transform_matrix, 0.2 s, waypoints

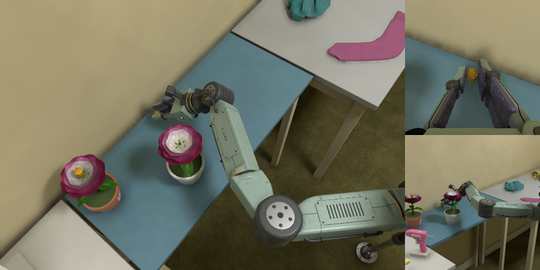R 950 202 61, 72 38 -59, 47 -89 0, 20. Base. Camera 411 483 942, 37 -31 -87, -73 -68 -8
matrix: 0.522 0.465 0.715 0.950 0.274 -0.885 0.376 0.202 0.808 0.000 -0.589 0.061; gripper: 0.020
base: 0.000 0.000 0.000

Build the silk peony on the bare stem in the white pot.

matrix: 0.521 0.466 0.715 0.950 0.274 -0.885 0.377 0.202 0.808 0.000 -0.589 0.065; gripper: 0.010
